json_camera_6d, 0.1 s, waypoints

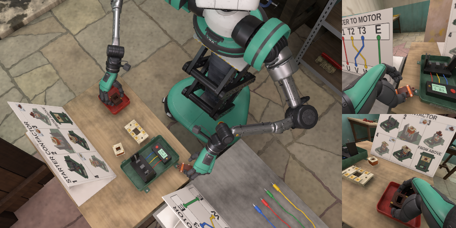R -247 -68 1550, 28 64 72, -73 63 -27, 44, tips 15 18 124, 21 77 126, 4 77 125, -13 77 122, -27 74 109. L 73 206 1363, -42 25 87, 26 -89 38, 35, tips 15 -22 124, 23 -72 125, 6 -72 125, -10 -40 66, -21 -39 59. Base. Camera 2217, -1 -40 -92
{"right": {"position": [-0.247, -0.068, 1.550], "rotation": [0.618, 0.449, -0.645, -0.733, 0.626, -0.267], "gripper": 0.044, "thumb": [0.015, 0.018, 0.124], "index": [0.021, 0.077, 0.126], "middle": [0.004, 0.077, 0.125], "ring": [-0.013, 0.077, 0.122], "little": [-0.027, 0.074, 0.109]}, "left": {"position": [0.073, 0.206, 1.363], "rotation": [-0.870, -0.383, -0.310, 0.256, -0.889, 0.379], "gripper": 0.035, "thumb": [0.015, -0.022, 0.124], "index": [0.023, -0.072, 0.125], "middle": [0.006, -0.072, 0.125], "ring": [-0.010, -0.040, 0.066], "little": [-0.021, -0.039, 0.059]}, "base": [0.000, 0.000, 0.000]}

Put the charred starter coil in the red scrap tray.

{"right": {"position": [-0.248, -0.068, 1.550], "rotation": [0.618, 0.448, -0.645, -0.733, 0.626, -0.267], "gripper": 0.046, "thumb": [0.015, 0.015, 0.124], "index": [0.021, 0.078, 0.126], "middle": [0.004, 0.077, 0.125], "ring": [-0.013, 0.078, 0.122], "little": [-0.027, 0.079, 0.109]}, "left": {"position": [0.073, 0.207, 1.363], "rotation": [-0.869, -0.386, -0.311, 0.257, -0.887, 0.383], "gripper": 0.035, "thumb": [0.015, -0.022, 0.124], "index": [0.023, -0.072, 0.125], "middle": [0.006, -0.072, 0.125], "ring": [-0.010, -0.040, 0.065], "little": [-0.021, -0.039, 0.059]}, "base": [0.000, 0.000, 0.000]}
